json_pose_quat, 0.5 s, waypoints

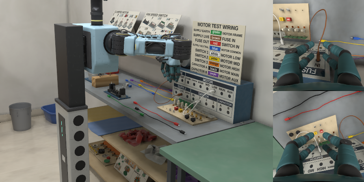R 434 -161 1001, 0 0 -100, 30 95 1, 20, tips 19 -18 131, 19 18 131, -19 18 131, -19 -18 131. L 548 25 975, 1 -14 -99, -2 99 -14, 20, tips 19 18 131, 19 -18 131, -19 -19 131, -19 19 131. Base. Camera -653 -1585 1437, 49 83 -27, 86 -51 1
{"right": {"position": [0.434, -0.161, 1.001], "rotation": [0.001, 0.152, 0.988, 0.002], "gripper": 0.020, "thumb": [0.019, -0.018, 0.131], "index": [0.019, 0.018, 0.131], "middle": [-0.019, 0.018, 0.131], "ring": [-0.019, -0.018, 0.131]}, "left": {"position": [0.548, 0.025, 0.975], "rotation": [0.005, -0.011, 0.997, -0.071], "gripper": 0.020, "thumb": [0.019, 0.018, 0.131], "index": [0.019, -0.018, 0.131], "middle": [-0.019, -0.019, 0.131], "ring": [-0.019, 0.019, 0.131]}, "base": [0.000, 0.000, 0.000]}

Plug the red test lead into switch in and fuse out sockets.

{"right": {"position": [0.383, -0.247, 0.981], "rotation": [0.000, 0.518, 0.855, 0.002], "thumb": [0.019, -0.019, 0.132], "middle": [-0.019, 0.019, 0.132], "ring": [-0.019, -0.019, 0.131]}, "left": {"position": [0.456, 0.045, 0.995], "rotation": [-0.010, -0.306, 0.951, -0.044], "gripper": 0.021, "thumb": [0.019, 0.019, 0.131], "index": [0.019, -0.019, 0.131]}, "base": [0.000, 0.001, 0.000]}
